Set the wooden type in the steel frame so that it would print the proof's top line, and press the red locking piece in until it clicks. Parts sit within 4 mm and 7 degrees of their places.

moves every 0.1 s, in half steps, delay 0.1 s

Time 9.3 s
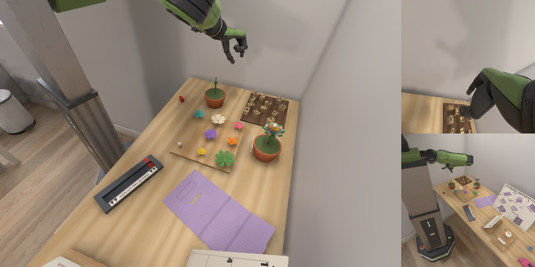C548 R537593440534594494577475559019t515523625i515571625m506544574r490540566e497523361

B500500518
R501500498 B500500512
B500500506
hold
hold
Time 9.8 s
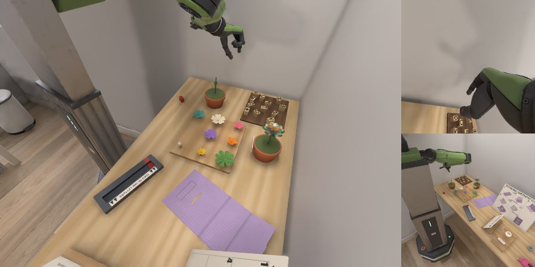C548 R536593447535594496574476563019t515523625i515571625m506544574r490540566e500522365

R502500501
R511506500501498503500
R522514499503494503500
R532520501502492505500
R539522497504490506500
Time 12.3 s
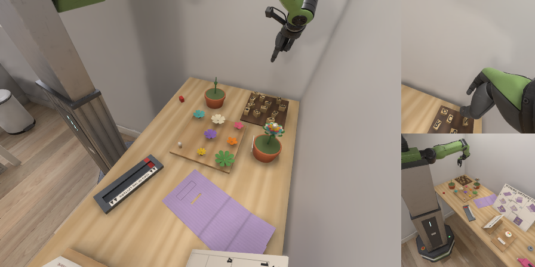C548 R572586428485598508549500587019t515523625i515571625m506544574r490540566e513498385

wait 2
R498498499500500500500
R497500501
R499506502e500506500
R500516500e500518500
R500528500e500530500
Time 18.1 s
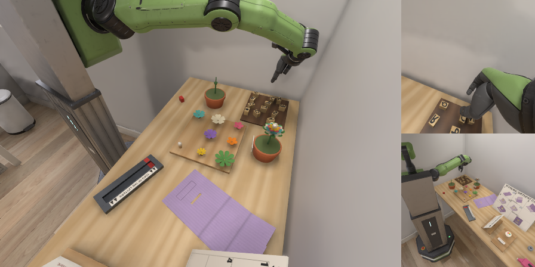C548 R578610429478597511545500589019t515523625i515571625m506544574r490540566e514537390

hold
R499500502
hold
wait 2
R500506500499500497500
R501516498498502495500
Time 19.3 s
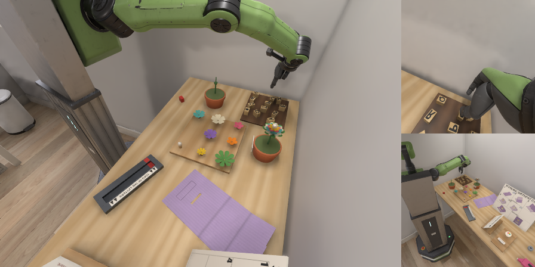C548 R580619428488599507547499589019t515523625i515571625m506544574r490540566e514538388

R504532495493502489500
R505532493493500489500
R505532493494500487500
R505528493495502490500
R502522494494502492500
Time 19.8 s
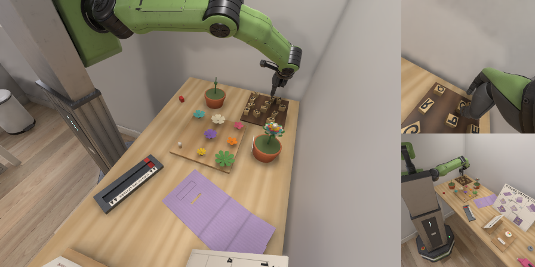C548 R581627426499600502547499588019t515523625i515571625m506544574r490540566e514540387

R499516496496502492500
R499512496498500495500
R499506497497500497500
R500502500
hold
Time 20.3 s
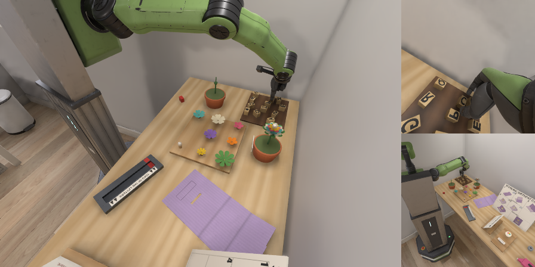C548 R581630425503600499548500588019t515523625i515571625m506544574r490540566e514541387

hold
hold
R502500501
R504498501
R502496501
R502494501
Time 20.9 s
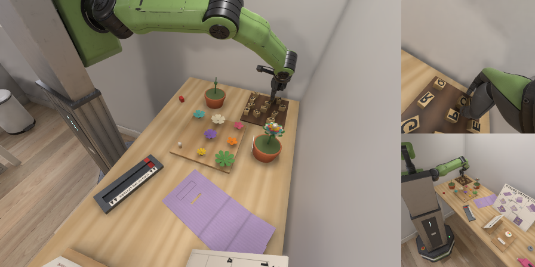C548 R582630425503600499548500588019t515523625i515571625m506544574r490540566e514541387

R500492500502500501500
R500492500501500503500
R498492499501500503500
R499492502501498503500
R500492500
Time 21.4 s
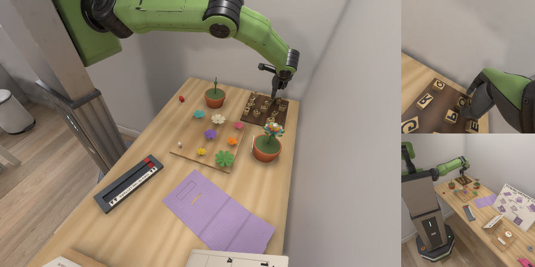C548 R582628425501600500547500588019t515523625i515571625m506544574r490540566e514540387

R500494500
R500494500502500501500
R498496499
hold
hold
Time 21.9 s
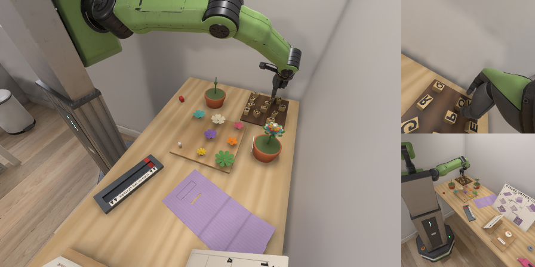C548 R582627425500600501547499588019t515523625i515571625m506544574r490540566e514540387

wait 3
R500506500e501506503
R500518500e501516503
R499520502e501520503
R500512500e501512503
R500502500
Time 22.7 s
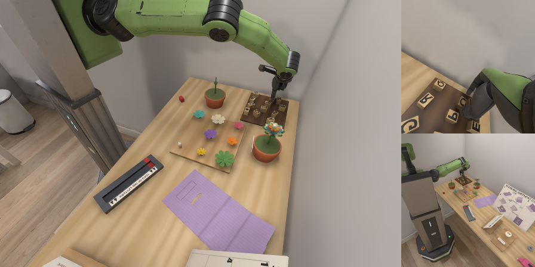C548 R582630425500600501547499588019t515523625i515571625m506544574r490540566e514544387

hold
hold
hold
R501508504497502497500
R503516510494502494500
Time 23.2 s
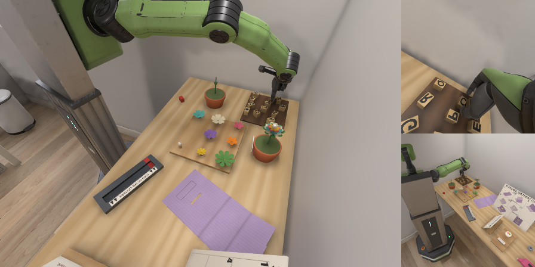C548 R582631425501600500548499588019t515523625i515571625m506544574r490540566e514544387

R501520509494504492500
R499522504494504492500
R498518499496504492500
R498512499496502494500
R497506501
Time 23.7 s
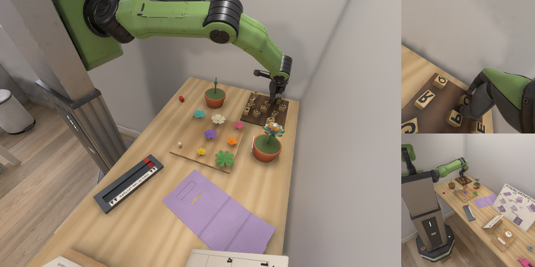C548 R583636426507600496550500587019t515523625i515571625m506544574r490540566e514544388

hold
R500500500
hold
hold
hold
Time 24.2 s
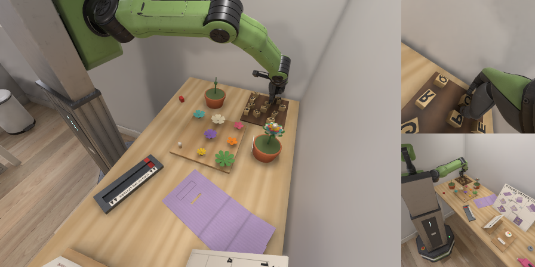C548 R582636426508600495550501587019t515523625i515571625m506544574r490540566e514544388

hold
Rt500506500i500496500
hold
Ri500496500
Rt500505500i500496500
Rt500505500i500496500
Rt500503499i500497499m500500499
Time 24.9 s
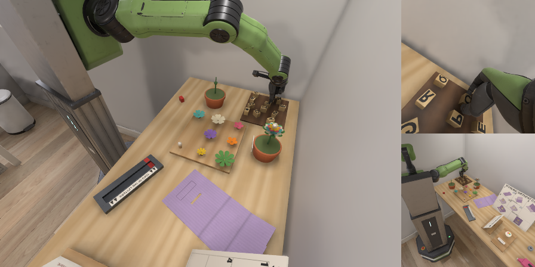C548 R582636426508600495550500587011t515529625i515567625m506544574r490540566e514544388

Rt501506498i501493498m500500497r500500497
hold
Rt501508498i501493499m500500497r500500497
Rt500508498m500500497r500500497
Rm500500497
Rm500500497r500500497
hold
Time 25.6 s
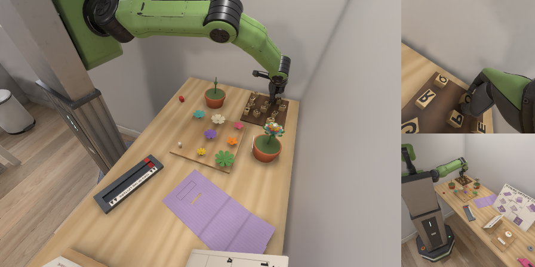C548 R582636426508600495550501587011t515530624i515566626m506544569r490540561e514544388

R500496500i501492498m500500497r500501498
R500488500e499488497
R500474500e499474497
R497460501m500501498r500501499e499462497
R497450501e499456497
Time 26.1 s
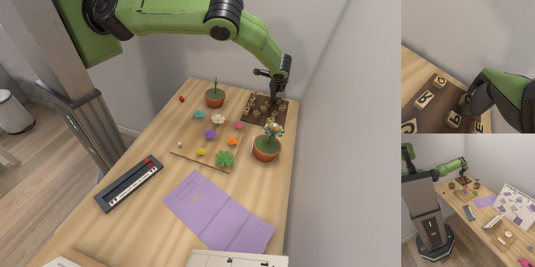C548 R583633426508600495550500587010t515530624i515566625m506544566r490541559e514541388

R497444501e501454498
R498446499e500456500
R496450499e501456498
R496454499e499458497
R496454499499502497500e499458497
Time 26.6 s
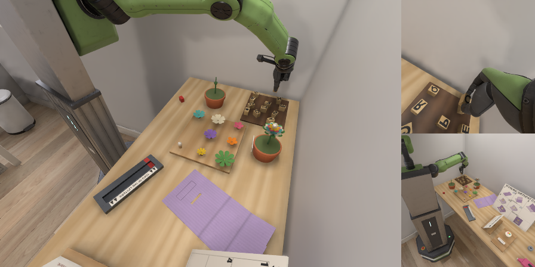C548 R583620426507600496549500587011t515530624i515566625m506545564r490542558e514528388

R496454499e501456498
R496452501e500456500
R496454501e500456500
R496454501e500456500
R496460499e500458500
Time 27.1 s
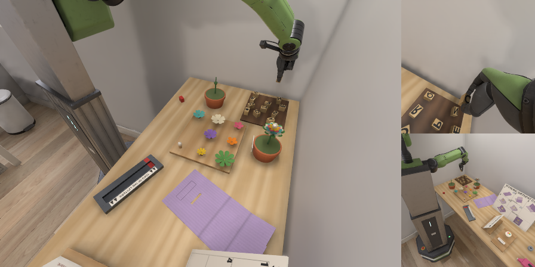C548 R583607426507600496550500587011t515530624i515566625m506545564r490542558e514516388

R496470499e500464500
R498484499
hold
hold
hold
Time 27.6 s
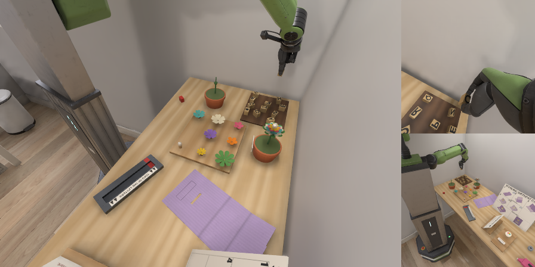C548 R582601426508600496550500587011t515530624i515566625m506545564r490542558e514509388

hold
hold
B498500501
Rt502507498 B494500501
B488500502
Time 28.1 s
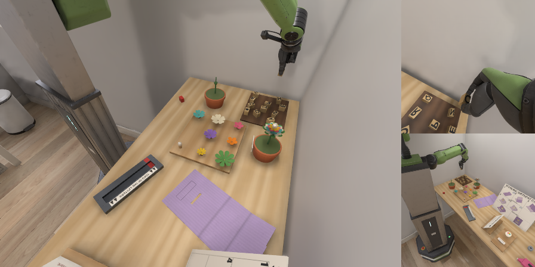C548 R582601426508600495550500587011t515530624i515566625m506545564r490542558e514509387

B482500503
B476500504
B470500505
B465500506
B460500506
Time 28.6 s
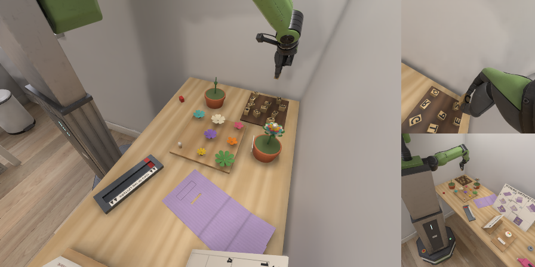C548 R576601420508600496549500587011t516529624i515566625m506545564r490542558e508509380

B455500507
B451500508
B447499508
B443499509
Rt500507499 B439499508
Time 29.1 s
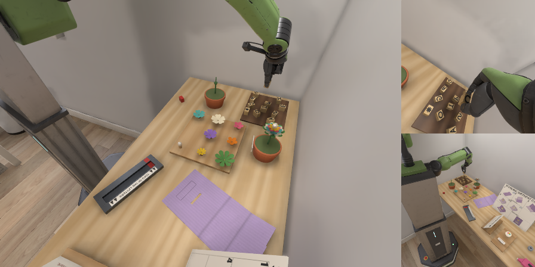C548 R562601404508600496547500588011t516529624i515566625m506545564r490542558e495509363

B436500508
B433500509
B431499511
B429499511
B428499510
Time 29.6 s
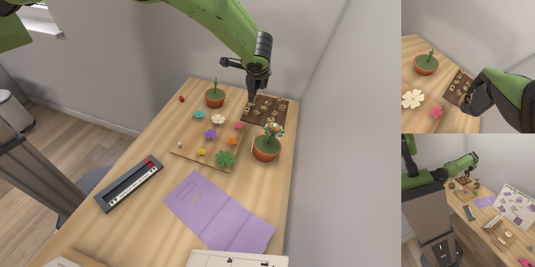C548 R540601379508600496543500590011t516529625i515566625m506545564r490542558e473509332

B427499510
B426499510
B426499509
B427499510
B428499510
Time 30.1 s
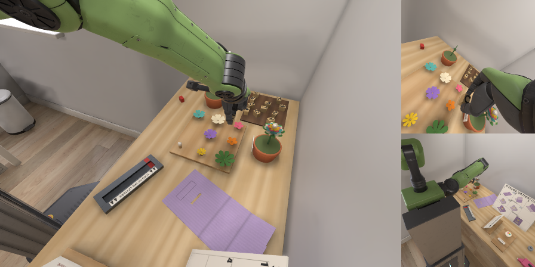C548 R519601352508600497539500592011t516529625i515566625m506545564r490542558e454509303

B429499510
B432499510
B434500509
B436500508
B439500509
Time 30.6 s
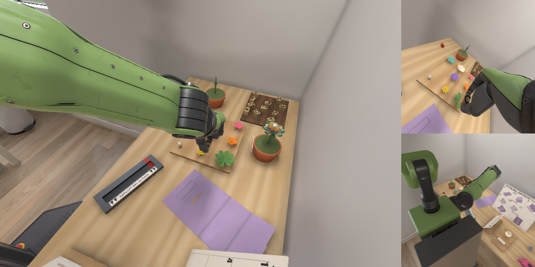C548 R500601325508600497536500593011t516529625i515566625m506545564r490542558e438509274

B443499510
B447499509
B451500507
B456500504
B460500506
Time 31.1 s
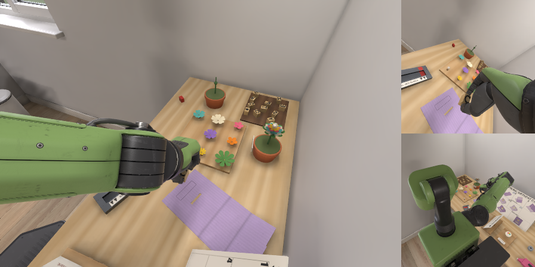C548 R486601305509600497533500594011t516529625i515566625m506545564r490542558e426509253

B465500506
B471500505
B477500504
B482500503
Rt499507498 B488500502
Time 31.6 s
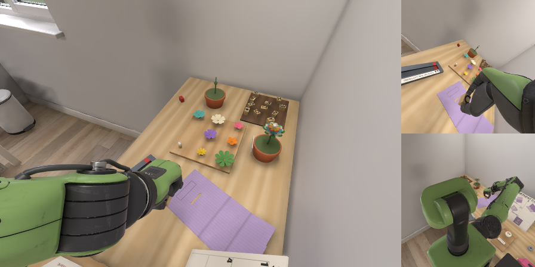C548 R479601293509600497531500595011t516529625i515566625m506545564r490542558e420509241

B493500501
B498500497
B500500489
B501500482
B500500485
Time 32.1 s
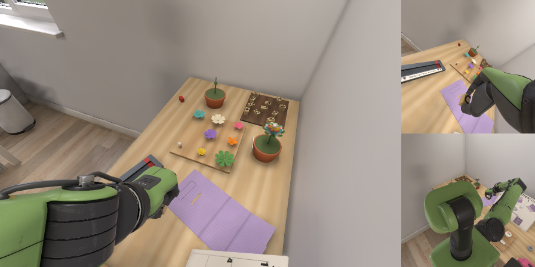C548 R478601289509600497532500595011t515529624i515566625m506545564r490542558e419509238

hold
hold
hold
hold
hold
